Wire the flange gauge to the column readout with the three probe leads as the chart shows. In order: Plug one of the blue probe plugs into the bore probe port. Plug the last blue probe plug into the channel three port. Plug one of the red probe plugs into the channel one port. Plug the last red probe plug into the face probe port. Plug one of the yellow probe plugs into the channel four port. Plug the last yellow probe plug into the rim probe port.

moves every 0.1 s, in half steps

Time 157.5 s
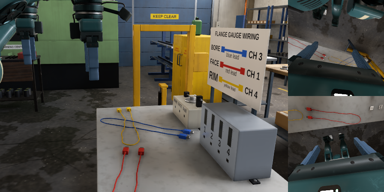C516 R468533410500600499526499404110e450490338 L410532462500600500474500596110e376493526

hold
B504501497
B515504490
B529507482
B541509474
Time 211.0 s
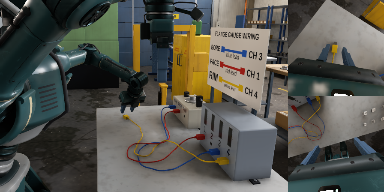C516 R509533408499600499507499400110e477490341 L480603552472579555589499547040e435535558

L496540502500490500500
L499532502500494500500
L500520500
hold
hold
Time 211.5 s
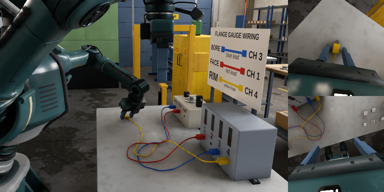C516 R509533408499600499507499400110e477490341 L479610552469579553586500551040e437537557

L500500500500500500460
hold
hold
hold
hold
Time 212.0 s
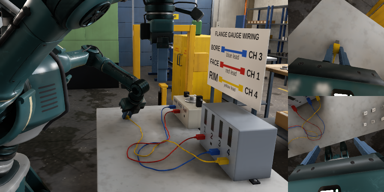C516 R509533408499600499507499400110e477490341 L479610552469579553586500551019e437537557

hold
hold
hold
L503490499500506500500
L507478500500516500500
L516466496500532500500
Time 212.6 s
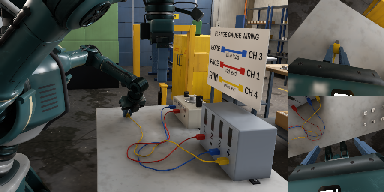C516 R509533408499600499507499400110e477490341 L480607552474579556590500543019e436536557

L529458489500546500500
L545460482500558500500e496486500
L558468476500566500500e497484501
L567476470500570500500
L569482466501570498500
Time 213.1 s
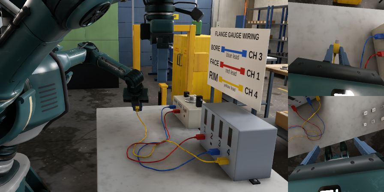C516 R509533408499600499507499400110e477490341 L495598545510579561599500484019e435534558

L570486464501570498500
L571488465500570500500
L572490464500572500500
L572492461500572500500
L569498462498570499500e492496502
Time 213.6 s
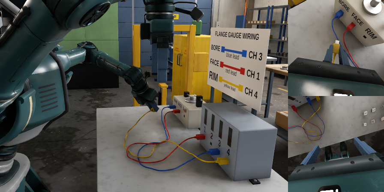C516 R509533408499600499507499400110e477490341 L515595534546579541567501425019e434533558

L568504463498570499500e495496501
L560514468499566497500e497500501
L552524475499560497500
L541524485500544500500
L533520496500528500500
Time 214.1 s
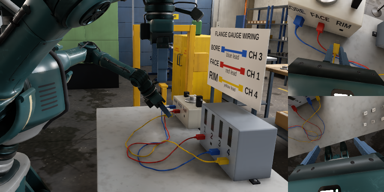C516 R509533408499600499507499400110e477490341 L529600527561579513520501402019e435533558

L525512501498514499500
L518506501
L512502503
L508500502
hold
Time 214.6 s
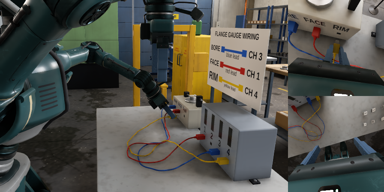C516 R509533408499600499507499400110e477490341 L533601528561578509516500401019e438533557

hold
hold
L512500503
L524500503
L525500501
L520500502
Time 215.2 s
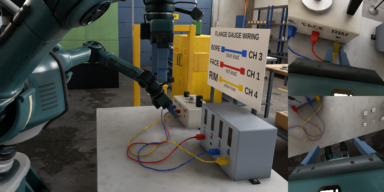C516 R509533408499600499507499400110e477490341 L537601528561579510516500401019e442532555

L516500505
L515500502
L517500503
L519498504
L523498504
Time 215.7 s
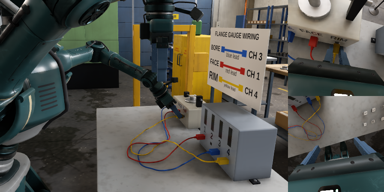C516 R509533408500600499507499400110e477490341 L541602529561579510516500401019e445532554

L524498503
L521498503
hold
L506498501
L498498499
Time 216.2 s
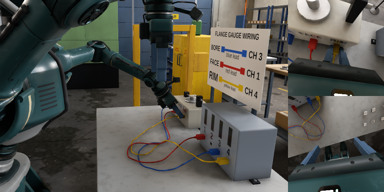C516 R509533408500600499507499400110e477490341 L542602529560579510516500401019e446532553

hold
hold
L499498497
hold
L498498499500500500517
hold
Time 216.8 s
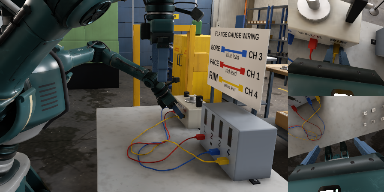C516 R509533408499600499507499400110e477490341 L542602529561579510516500401021e446532554

hold
hold
L502502501
hold
hold
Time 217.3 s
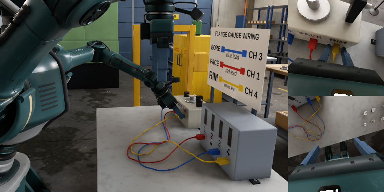C516 R509533408499600499507499400110e477490341 L542601529561579510516500401036e446532554

hold
L496494500
L494486499
L489476498
L485472498
L479474497e477490507
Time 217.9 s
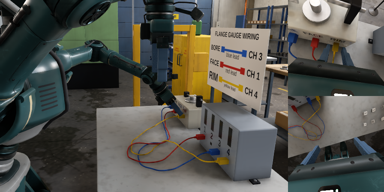C516 R509533408499600499507499400110e477490341 L540597529561579510516500401036e443531555

L469474493500500500534
L447458487
L425440481
L417434479
L424438479
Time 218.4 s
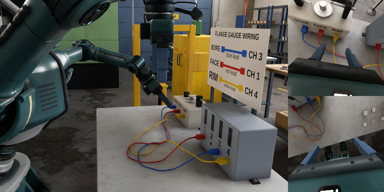C516 R509533408499600499507499400110e477490341 L524583525562578510516500401069e427532559

L445454484
L467476490
L484490495
hold
hold
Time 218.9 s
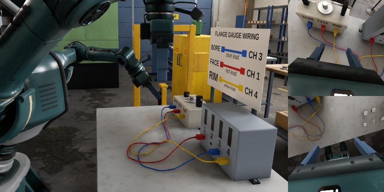C516 R509533408499600499507499400110e477490341 L515576523561578510516500401070e420534560

hold
hold
hold
hold
hold
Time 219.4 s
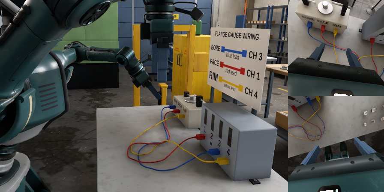C516 R509533408499600499507499400110e477490341 L515576523561578510516500401070e421534560

hold
hold
hold
hold
hold
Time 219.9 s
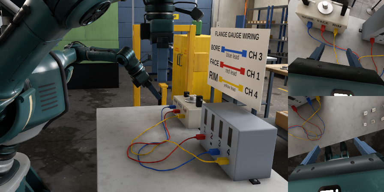C516 R509533408499600499507499400110e477490341 L515577523561578510516500401070e421534560

done
